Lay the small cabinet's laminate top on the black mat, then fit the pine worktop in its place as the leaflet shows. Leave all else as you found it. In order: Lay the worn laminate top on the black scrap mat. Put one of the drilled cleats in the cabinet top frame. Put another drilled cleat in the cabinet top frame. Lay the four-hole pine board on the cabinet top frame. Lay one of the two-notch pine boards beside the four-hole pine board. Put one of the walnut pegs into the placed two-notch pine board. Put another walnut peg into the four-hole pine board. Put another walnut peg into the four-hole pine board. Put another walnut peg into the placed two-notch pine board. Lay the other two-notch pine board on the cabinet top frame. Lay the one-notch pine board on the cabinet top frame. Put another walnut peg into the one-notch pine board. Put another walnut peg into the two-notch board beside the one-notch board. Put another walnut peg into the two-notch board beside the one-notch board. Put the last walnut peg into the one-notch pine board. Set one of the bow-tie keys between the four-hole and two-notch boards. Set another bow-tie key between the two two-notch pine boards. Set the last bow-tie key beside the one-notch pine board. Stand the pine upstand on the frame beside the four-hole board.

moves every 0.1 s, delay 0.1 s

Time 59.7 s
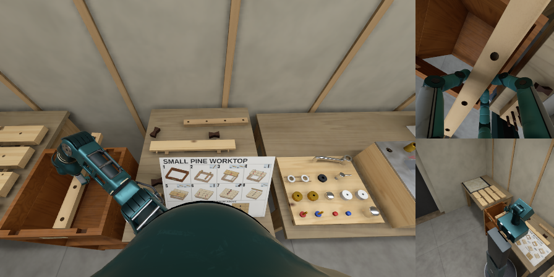C555 R380661320484599502599516503035t500461653i517510648m483510648e455627279

R500524501500501500500e501521499
R500521500e500520500
R500517500e499519500
R500517500e500519500
R500515500e499519501
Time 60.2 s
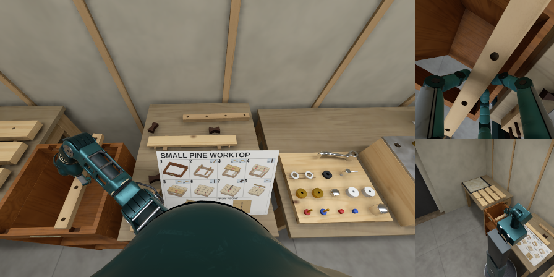C555 R380663320484599502599516503035t500461653i517510648m483510648e456628279

R501508500e499514501
hold
R500499500
hold
hold
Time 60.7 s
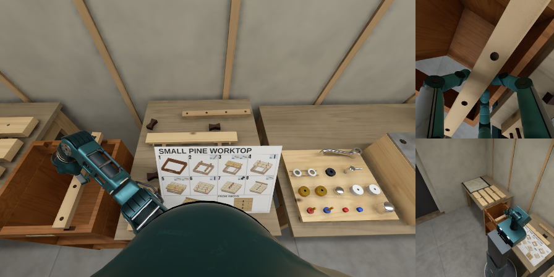C555 R380661320484599502599516503035t500461653i517510648m483510648e455627279

R501499500500500502500
R501499500500500504500
R501501500500500504500
R501502500
hold
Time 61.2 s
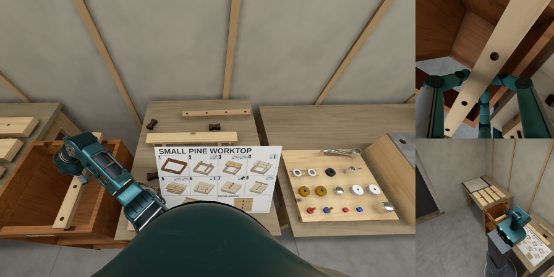C555 R380661320480598502598520503035t500461653i517510648m483510648e457629279

hold
hold
R500508500
R500516501
R500517501500499501500
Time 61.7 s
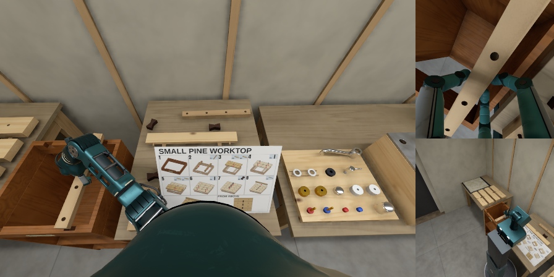C555 R380664320480598502598520503035t500461653i517510648m483510648e458629279

R500512501
R501508498499500500500
R501504496
R500502497499500500500
R500502499498500500500
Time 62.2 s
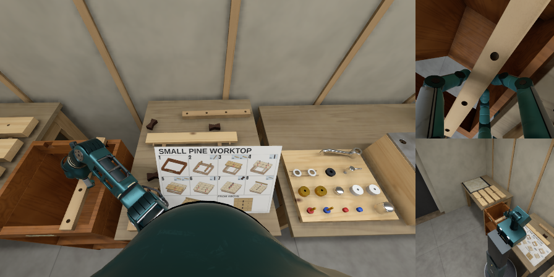C555 R380669320480598501598520503035t500461653i517510648m483510648e459630278

R502502499
R503502499
R503501499
R503500499500500498500
R502499499500500496500
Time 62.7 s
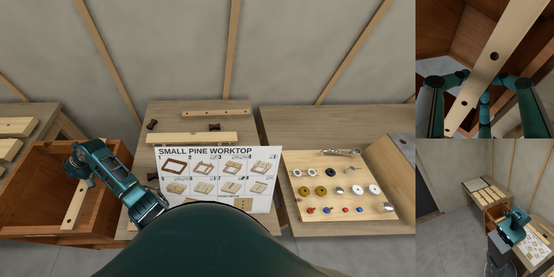C555 R381670320480598500598520503035t500461653i517510648m483510648e459630278

R502499499500500496500
R502499499500500496500
R501500499500500496500
R501500499500500496500
R501499499500500496500
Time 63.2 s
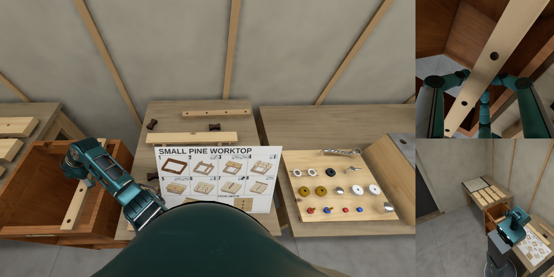C555 R381670320487599500599513502035t500461653i517510648m483510648e457628279

R501499499500500495500
R501500500500500495500
R501501500500500496500
R501502500500500497500
R501503500t500527491i488493493m513492493
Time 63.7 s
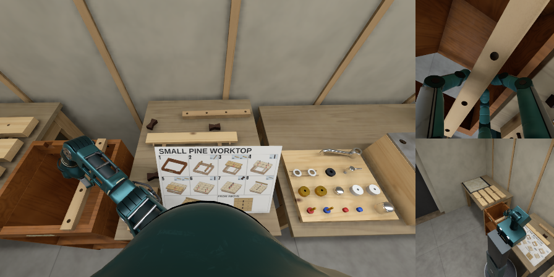C555 R380671320494600500600506502035t500461653i517510648m483510648e453625280

R500504500
hold
hold
hold
hold
R500504500
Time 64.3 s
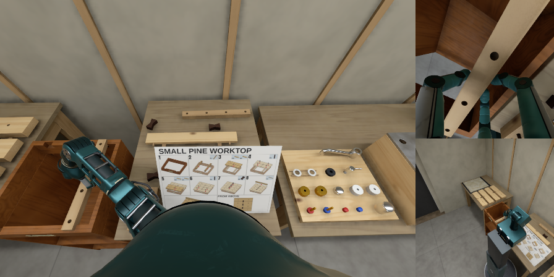C555 R380672320495600500600505502035t500461653i517510648m483510648e453625280

R500509500t500526491m512493493
R500509500
R500507500
R500504500
R501503500
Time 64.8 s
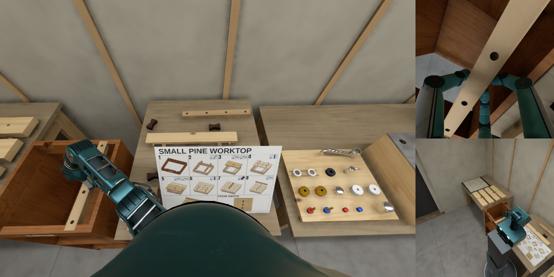C555 R380676320495600500600505502035t500461653i516510648m483510648e453625280

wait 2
Rt500514497i494496497m507496497
Rt500501500i500500501m501500500
Rt500499500i501501500m499501500
Rt500499500i502501500m498501500
Rt500499500i502501500m498501500
Rt500498499i503502500m497502500
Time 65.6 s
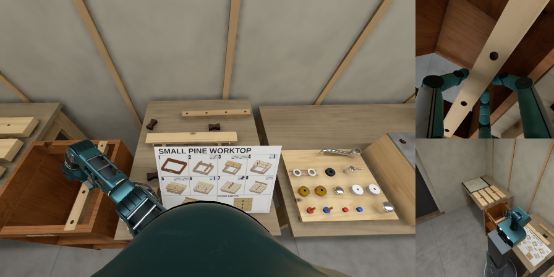C555 R380676320495600500600505502038t500458653i517510648m482510648e453625280

Rt500494500i514508503m486508503
R500500500t500494500i516509504m483510504
Rt500498500i513508503
Rt500502499
Rt500504500i503502501
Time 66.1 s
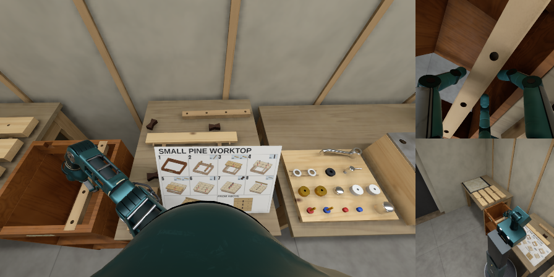C555 R380677320495600500600505502066t500452653i533519652m467519652e453625280

Rt500505500
Ri501501500
hold
hold
R500488500
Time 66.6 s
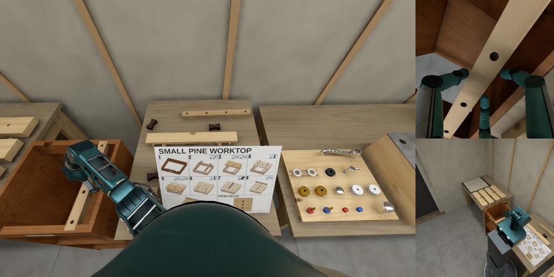C555 R380677320495600500600505502067t500457653i536521652m464521652e453625280

R500476500m499501500
R500475500
R501481500t500498500i502501500m498501500
R500487500
R500493500
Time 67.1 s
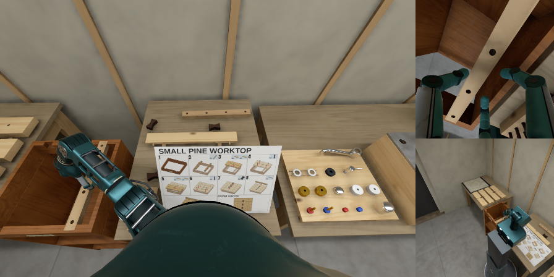C555 R380667320495600500600505502069t500457652i537521652m463521652e452624281

R500497500
hold
hold
hold
R500498500
R500491500e499491501
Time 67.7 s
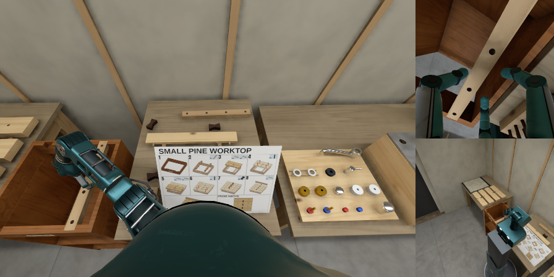C555 R380665320495600500600505502071t500456652i538522652m463522652e452624281

R500483500e499482501
R500478500e500477501
R501479500e500478500
R500483500e500481500
R500492500
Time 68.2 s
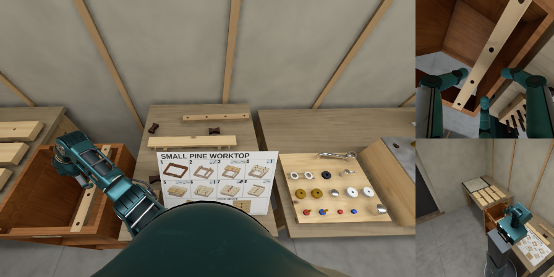C555 R380665320495600500600505502071t500456652i538522652m463522652e451625281

hold
hold
R500499500
hold
hold
B498500507
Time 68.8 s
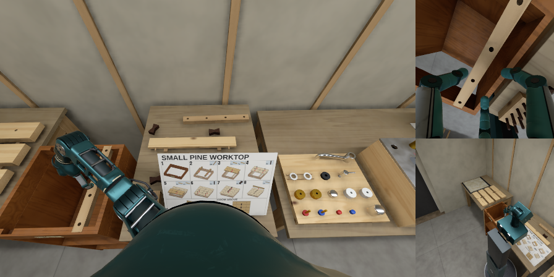C555 R380665320495600500600505502071t500456652i538522652m463522652e452624281

B494500521
B490500539
R499499497 B486499553
R498499496 B484499563
R499499497500499500500 B483499566
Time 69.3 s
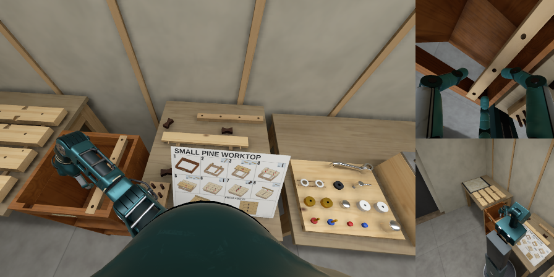C555 R380665319495600500600505502071t500456652i538522652m463522652e453623283

B483499564
R501500501500500500500 B484499557
R501500501 B487499546
B492500530
R501500502 B497500513
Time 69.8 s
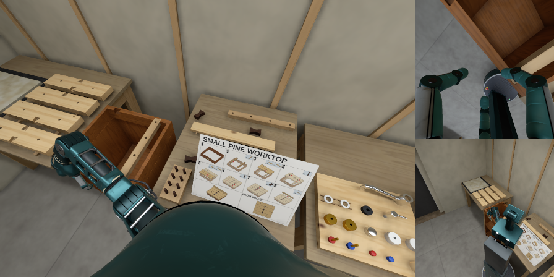C555 R380665320495600500600505503071t500456652i538522652m463522652e452623282

R502500504
hold
hold
hold
hold
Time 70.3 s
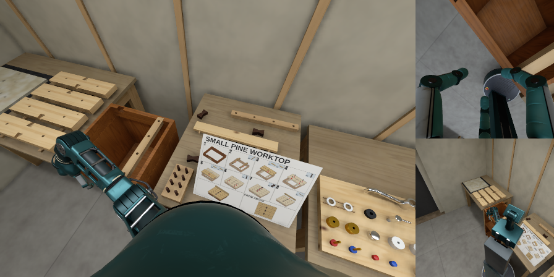C555 R380665320495600500600505503071t500456652i538522652m462522652e451623281

B503500497
B514500485
B530499469
R502502506 B544498454
B551498447
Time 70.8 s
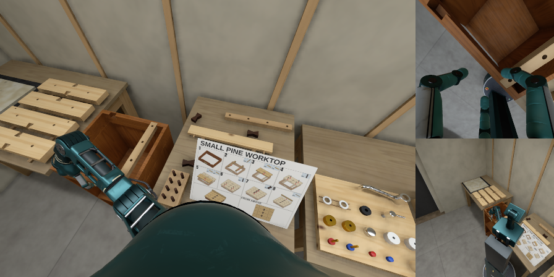C554 R380664321495600501600505503071t500456652i538522652m462522652e451624280

B552498447
B547498451
B536499462
B520499479
R499498495
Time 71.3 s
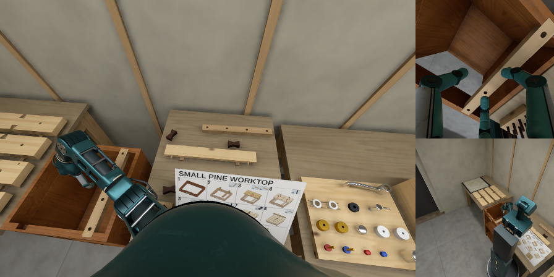C555 R380665319495600499600505503071t500456652i538522652m462522652e451623278

R498498494
hold
hold
R501501503
hold
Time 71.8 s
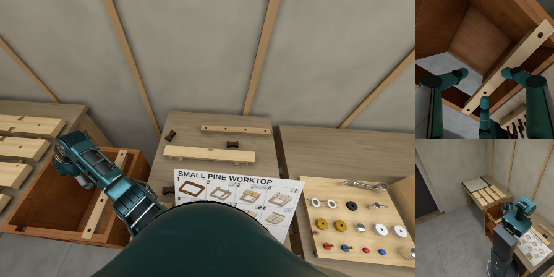C555 R380665320495600500600505503071t500456652i538522652m462522652e452623282

hold
hold
hold
hold
R510500510498503497500
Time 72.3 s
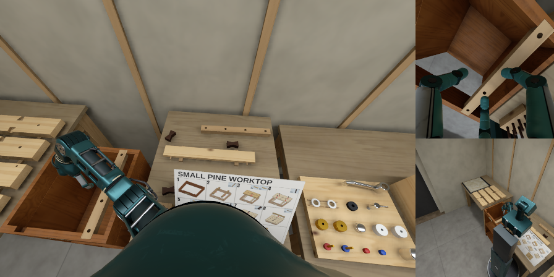C555 R380665320495600500600505503071t500456652i538522652m462522652e452623281

R521500519496506495500
R530499527494509493500
R537498532492510490500
R541498535492511490500
R541499534493512490500
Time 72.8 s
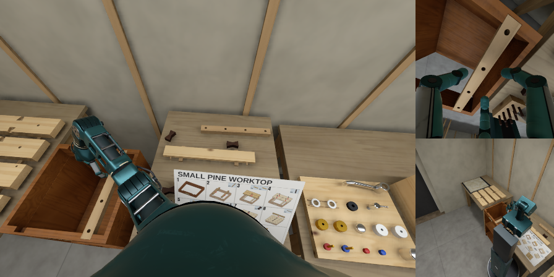C555 R395665332507599489599492489071t500456652i538522652m462522652e453619289

R542499534493512490500
R543498533494512491500
R544499531495512493500
R545499530496512493500
R546499529497512494500
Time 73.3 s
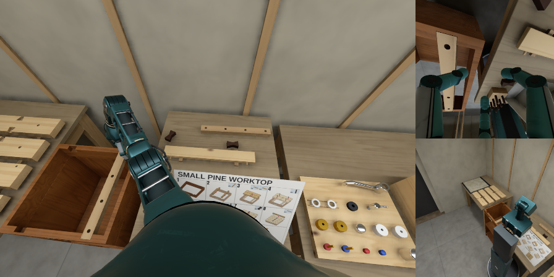C555 R419664350518595474591474469071t500456652i538522652m462522652e460611303

R546499527497513495500
R548500526498513496500
R548499525500513497500
R549500523501513498500
R549500522502513498500
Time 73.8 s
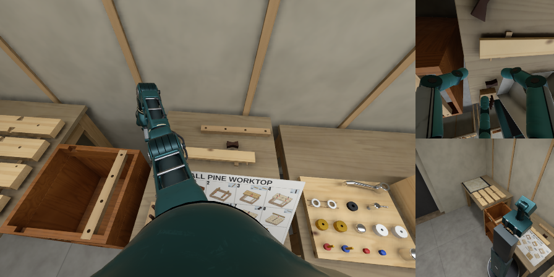C555 R445664364518592466579466449071t500456652i538522652m462522652e471606312

R549501521502513498500
R550500521502513498500
R550500520503513498500
R550500520504513499500
R550500519504514499500
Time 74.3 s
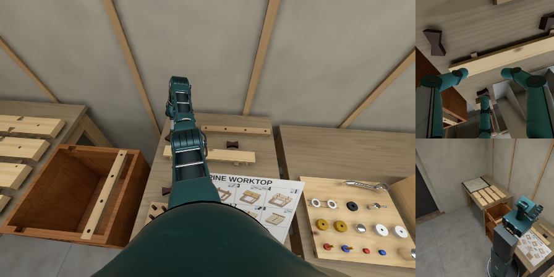C555 R472664375512593466562467429071t500456652i538522652m462522652e486605317

R551499518504514499500
R551500517505513499500
R551501517506514499500
R551501517507514499500
R552501516507514499500
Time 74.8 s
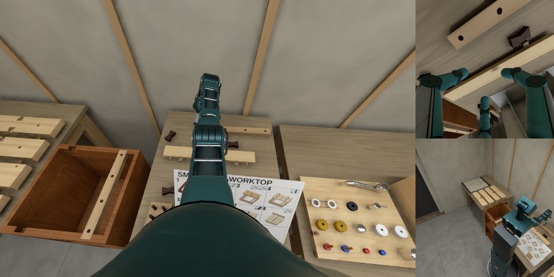C555 R500664385505596473541473413071t500456652i538522652m462522652e501602320

R552503515507515499500
R551505515508515499500
R549508514509515498500
R545512512510516498500
R537517509510515499500
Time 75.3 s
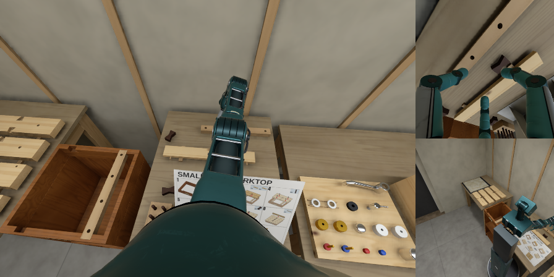C555 R527667394500599486513486402071t500456652i538522652m462522652e515597321

R527521506509513499500
R516518504507509499500
R508514503505506499500
R503510502503503499500
R501506501502502500500
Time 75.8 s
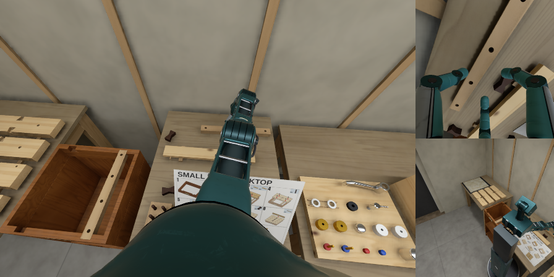C555 R538676397500600499494499400071t500456652i538522652m462522652e520598319

R500502501501501500500
hold
hold
R500500500
R500505500e500508499
R500513500e500516499
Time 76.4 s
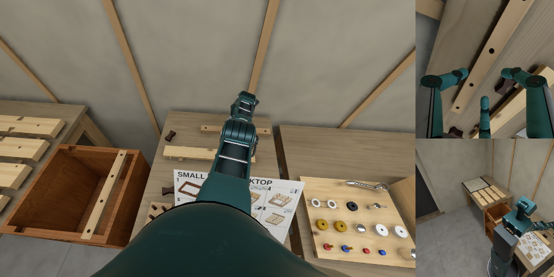C555 R538677397500600500493500400071t500456652i538522652m462522652e520598319

R500520500e500519500
R500524500e501515503
R500526500e501514503
R500523500e500519501
R500518500e499529497
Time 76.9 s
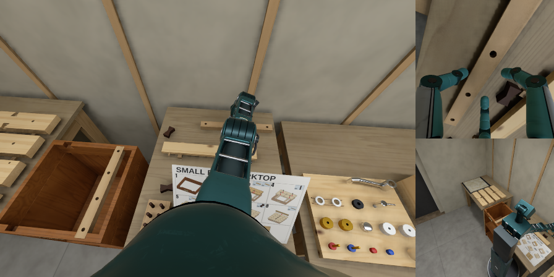C555 R538678397500600500493500400071t500456652i538522652m462522652e521596320

R500510500e499523496
R500503500e499508499
hold
hold
hold
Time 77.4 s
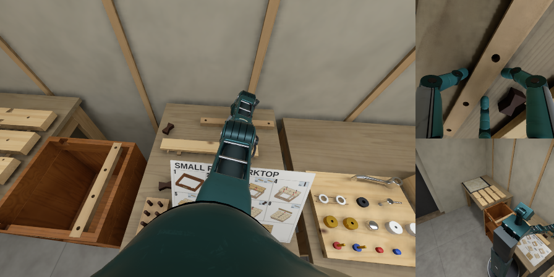C555 R538677397500600500493500400071t500456652i538522652m462522652e520598319

Rt500503500i498499500m502499500
Rt500509500i493496500m507496500
Rt500512500i490494500m510494500
Rt500501500i499499500m501499500
Rt500505498i493496498m507496498
Rt500514495i482490493m518490493
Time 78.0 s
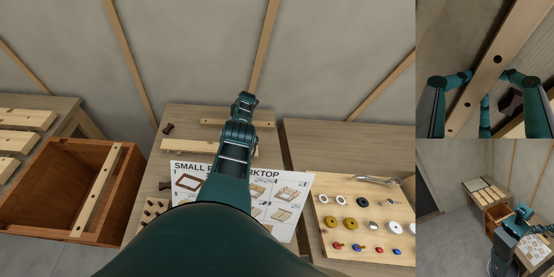C555 R538677397500600500493500400054t500464653i531518652m469518652e520599319

Rt500528489i468482484m532482484
Rt500528489i473484486m527484486
Rt500530488i479488489m521487489
Rt500530489i479488488m522488488
hold
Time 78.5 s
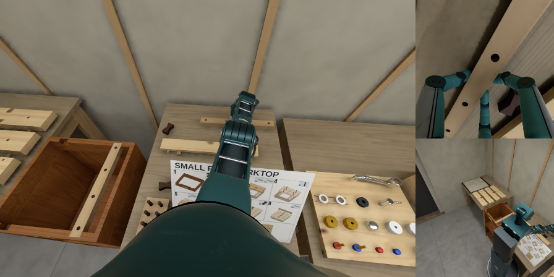C555 R538677397500600500493500400039t500463652i520512649m480512649e520599319

hold
R500494502t500530489i480489489m520488489
R501487505t500529489i482489489m519489489
R502477508t500528490i483490491m517490490
R503468510t500527490i484491491m516491491
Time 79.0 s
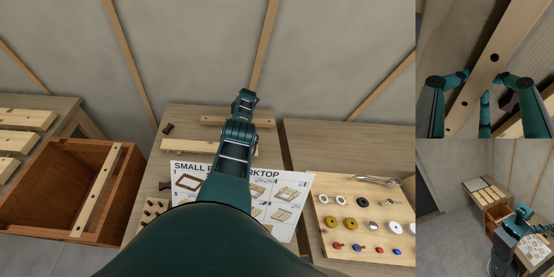C555 R539674398500600500493500400038t500462653i519511649m481511649e520598319

R504462510500498500500t500526491i485492492m515491492
R506459508500496501500m514492492
R511456500500492502500t500525492i487492493m514492493
R516454492500488503500m513492493
R519455484501487504500
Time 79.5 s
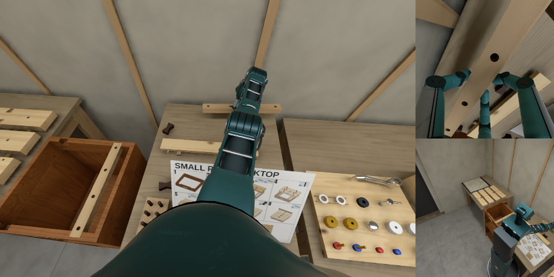C555 R543652401498600500503500400038t500462653i519511649m481511649e523592321

R521455480501487504500t500524492i488493494m512493493
R522457476501487503500m512493494
R522458475501487503500
R522460473501487502500i489493494
R522459472502487502500t500523492
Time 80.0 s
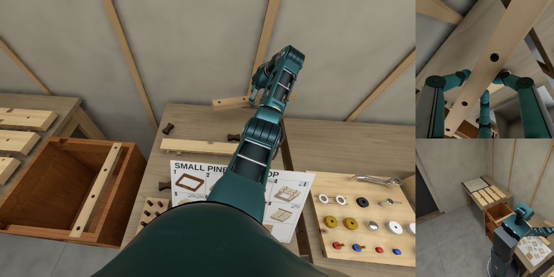C555 R554628390493600502527504404038t500462653i519511649m481511649e534593316

R521460471503488502500
R521460471504488502500
R521460470504488501500
R520461471504488501500
R518464472503489501500
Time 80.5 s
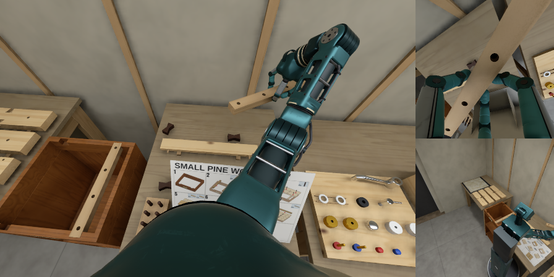C555 R565607374490599507548511413038t500462653i519511649m481511649e546589311

R516468475503491501500
R511477482503494500500
R507485488502496500500
R503491494
R502495497500499500500
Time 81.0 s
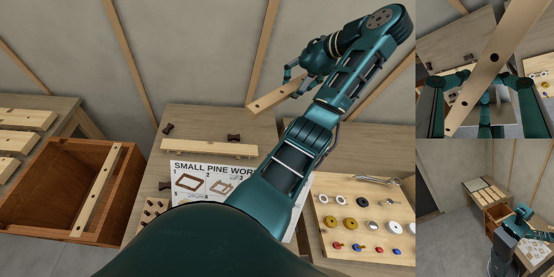C555 R572594364489599511559516421038t500462653i519511649m481511649e555583306

hold
hold
hold
B498500502
B493500506
B486500512
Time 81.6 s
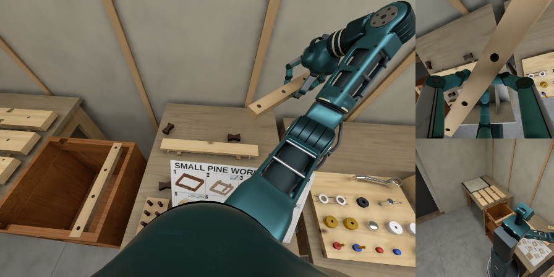C555 R572593364489599511559515421038t500462653i519511649m481511649e555582306

B478500516
B470500520
R499497496 B463500525
B457499533
B451499539
